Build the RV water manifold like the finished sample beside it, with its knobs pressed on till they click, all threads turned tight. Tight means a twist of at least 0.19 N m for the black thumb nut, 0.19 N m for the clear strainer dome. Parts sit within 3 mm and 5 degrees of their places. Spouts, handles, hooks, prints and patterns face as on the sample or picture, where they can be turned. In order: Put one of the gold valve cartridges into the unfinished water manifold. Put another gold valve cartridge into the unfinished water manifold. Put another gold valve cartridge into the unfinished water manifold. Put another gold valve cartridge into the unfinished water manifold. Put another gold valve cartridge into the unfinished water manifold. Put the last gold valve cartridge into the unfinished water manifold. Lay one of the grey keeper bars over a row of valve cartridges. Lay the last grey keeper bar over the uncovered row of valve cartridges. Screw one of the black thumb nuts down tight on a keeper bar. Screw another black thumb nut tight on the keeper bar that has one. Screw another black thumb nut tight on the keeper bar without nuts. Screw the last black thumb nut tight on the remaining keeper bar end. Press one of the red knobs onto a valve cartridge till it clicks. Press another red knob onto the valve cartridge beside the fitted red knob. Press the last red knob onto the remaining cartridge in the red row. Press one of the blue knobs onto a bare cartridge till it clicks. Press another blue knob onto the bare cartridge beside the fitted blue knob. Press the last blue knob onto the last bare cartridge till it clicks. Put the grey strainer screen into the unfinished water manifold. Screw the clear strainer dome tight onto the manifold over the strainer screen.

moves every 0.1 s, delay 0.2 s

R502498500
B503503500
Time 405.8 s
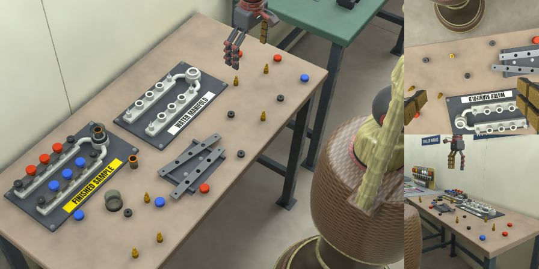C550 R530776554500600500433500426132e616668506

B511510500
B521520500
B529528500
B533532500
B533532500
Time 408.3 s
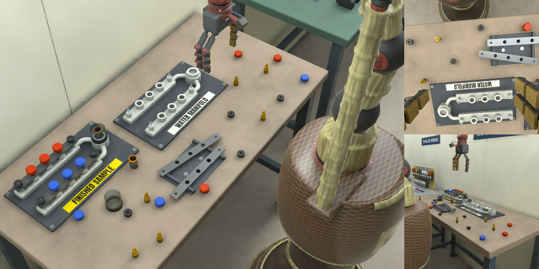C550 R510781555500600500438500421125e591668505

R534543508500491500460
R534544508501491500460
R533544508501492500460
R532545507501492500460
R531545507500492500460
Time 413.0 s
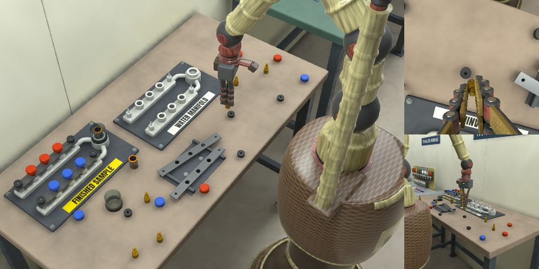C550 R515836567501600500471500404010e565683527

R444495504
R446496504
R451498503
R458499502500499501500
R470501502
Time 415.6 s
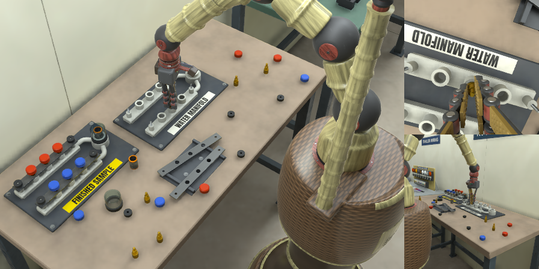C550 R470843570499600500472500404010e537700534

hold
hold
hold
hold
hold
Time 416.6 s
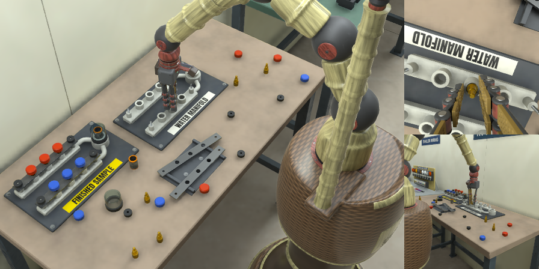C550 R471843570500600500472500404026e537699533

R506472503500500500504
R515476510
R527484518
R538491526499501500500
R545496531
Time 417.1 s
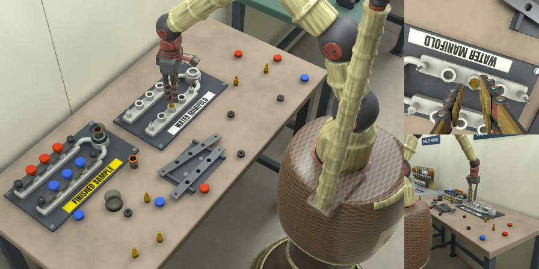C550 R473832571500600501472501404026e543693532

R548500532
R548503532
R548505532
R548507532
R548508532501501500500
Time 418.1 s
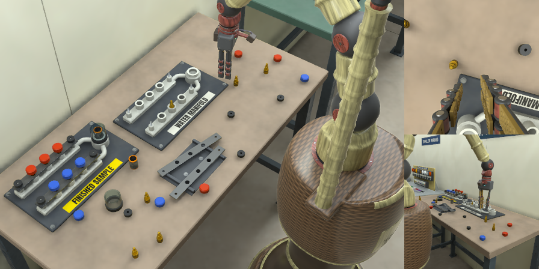C550 R520836603499600499470499405030e565690546

R507504504
hold
hold
hold
R501498500
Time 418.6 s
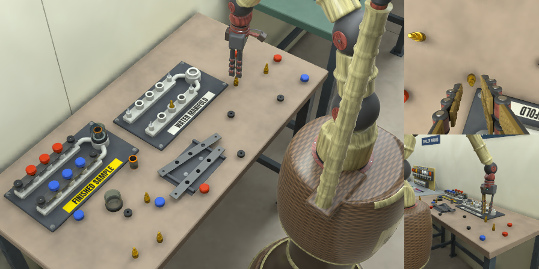C550 R528840609499600500470499405030e567692550

hold
R501502500
R501508500
R501513500
R500516500
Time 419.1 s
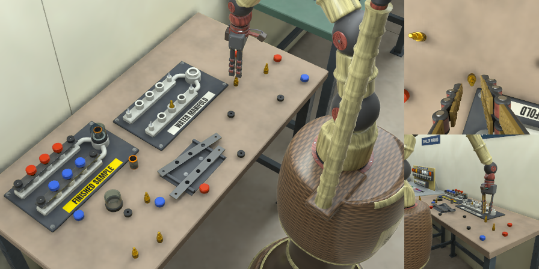C550 R528840609499600500470500405030e567692550

R501516500500500500470
R501514499
R501508499
R501503498
hold
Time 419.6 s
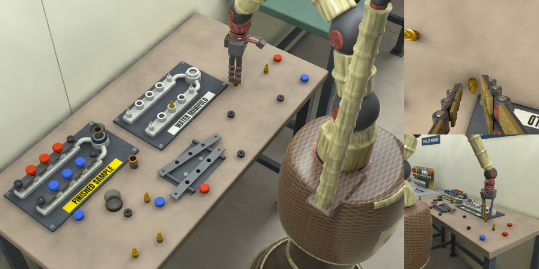C550 R528849609500600500470500405030e564696555

hold
hold
hold
hold
R501491499
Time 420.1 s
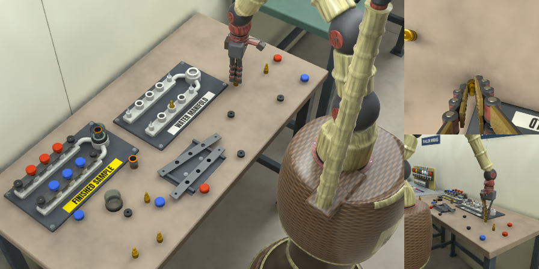C550 R528850609499600500470500405011e564697555

R500482499
R494473496
R486470490
R474469484
R463471479
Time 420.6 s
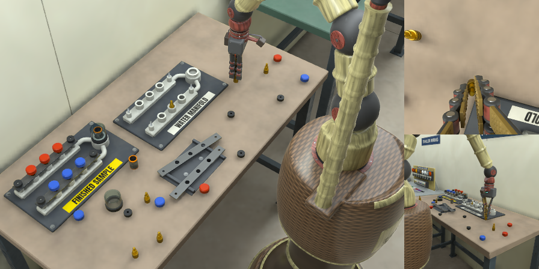C550 R527844608499600500470500405010e566694552

R457475475
R456479473
R455482472
R455486472499499501500
R454492472
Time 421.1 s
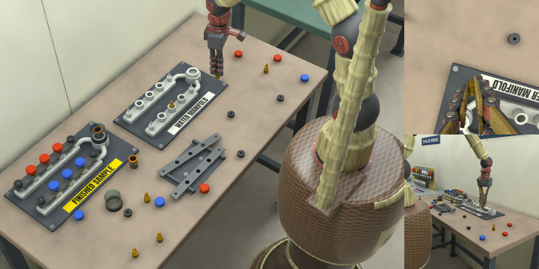C550 R508831598500600501470501405010e561689541

R455498474
R461508478
R470516482500499501500
R483518489
R494515496500500501500
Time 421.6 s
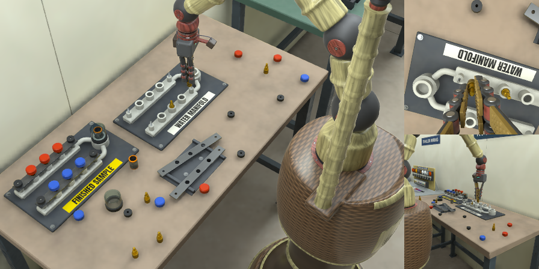C550 R484828584500600500471500404010e550691536

R501508499
hold
hold
hold
R501504501
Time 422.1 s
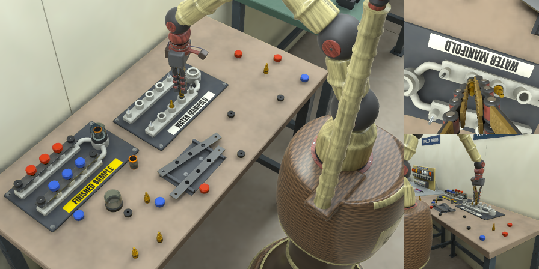C550 R479835581500600500471500404010e545695537

R501509501
R501512501
R501512501
R502513500
R503516499
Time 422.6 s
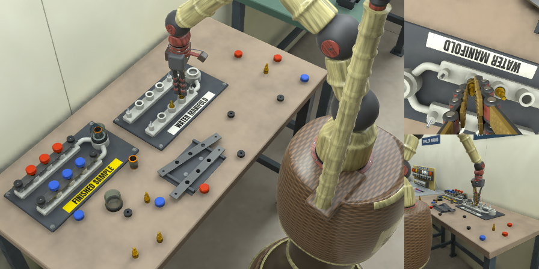C550 R478839581500600500472500404010e543697538

R503519499
R503519499
R503515499
hold
hold
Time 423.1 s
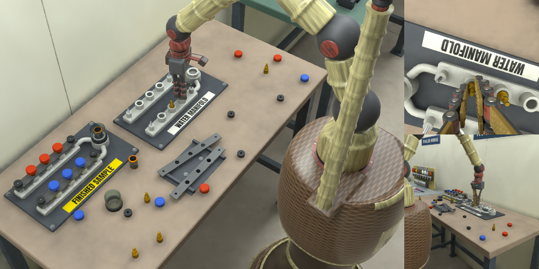C550 R478843581499600500472500404010e541699539

R503507499
R503502499500500499516
R503500499
hold
hold
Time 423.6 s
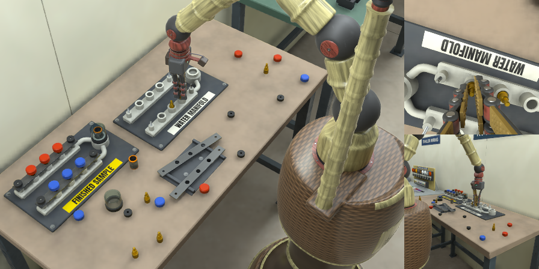C550 R478843581500600500471500404010e541700539

hold
hold
hold
hold
R502498500
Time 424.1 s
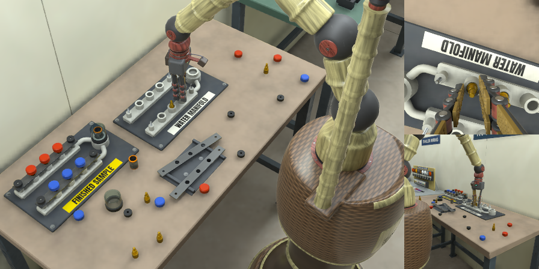C550 R479843581500600500471500404026e541699539

hold
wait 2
R501490500
R501482500
R501476499
R502477496500500500504
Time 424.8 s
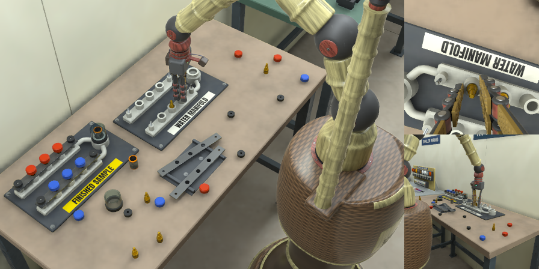C550 R479842581500600500471500404026e542699538

R501480486
R499484474
R498489461
R496492452
R497495446
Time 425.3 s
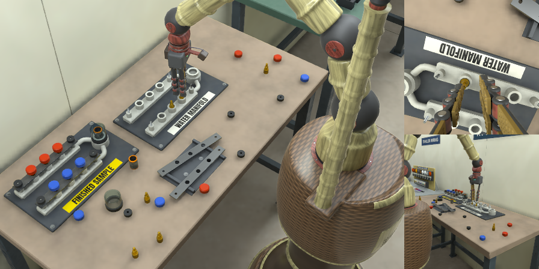C550 R479832575500600500471500404026e546692533

R497497445
R497498446
R497500446
R497500446499501500500
R497501445
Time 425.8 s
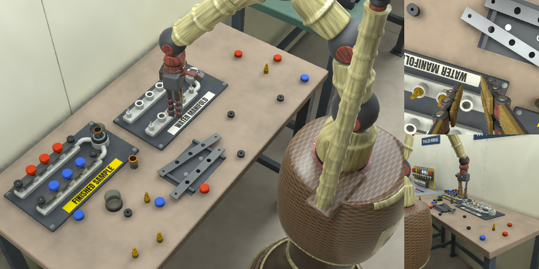C550 R476830548500600501471501404030e548688519

R496500445
R497502445
R497502445
R497503445
R496503445
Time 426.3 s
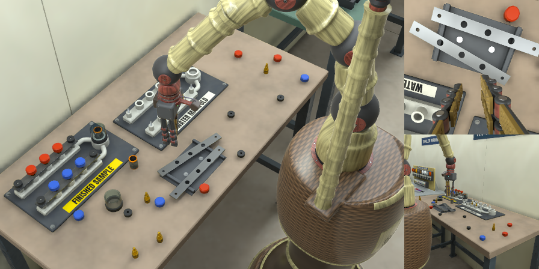C550 R473831518500600501471501404030e547687507

R496503445
R496503445
R496503446
R496504446
R496504445499501501500
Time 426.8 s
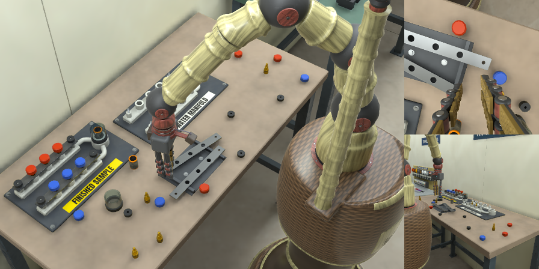C550 R470833489500600501471501404030e544688494

R497505445
R496505446
R497506452
R497506459
R498506471
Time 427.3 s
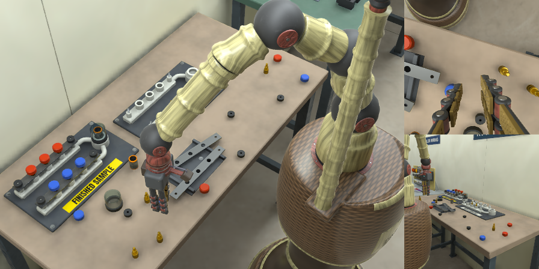C550 R467836460500600501470501405030e540693480

R499504482
R500501492
R501499498
hold
hold
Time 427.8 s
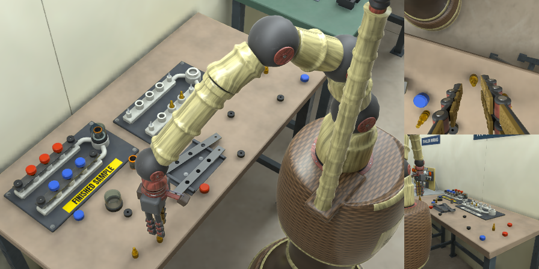C550 R466840446500600501470501405030e537696473

R500504499
R498511498
R499517498
R500518499500500500470
R502515500
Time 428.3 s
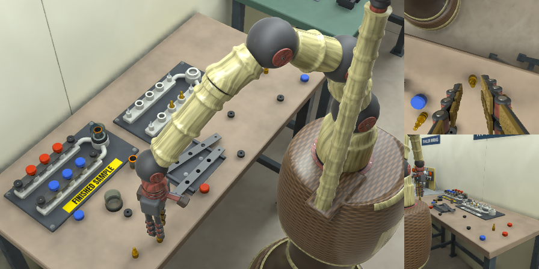C550 R465842446500600500470500405030e536698473

R502510500
R502505500
hold
hold
hold
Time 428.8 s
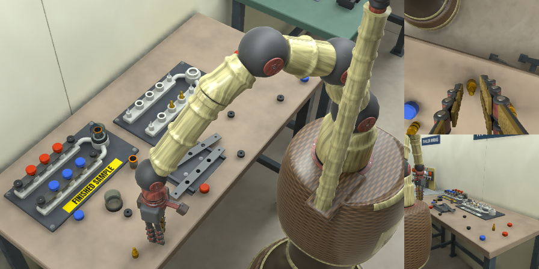C550 R465850445500600500470500405024e532702471

hold
hold
hold
hold
R502497500
